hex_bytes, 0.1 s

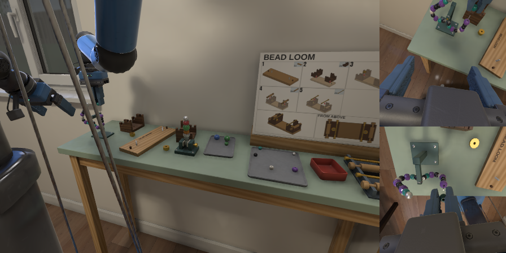R -375 202 795, 0 100 0, 99 0 -13, 12. L -446 189 637, 8 73 68, 99 0 -11, 94. Base. Camera 1197, -1 37 93, 100 2 0

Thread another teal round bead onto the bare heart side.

8017FE843800800800FFF800800800800800800000800800800
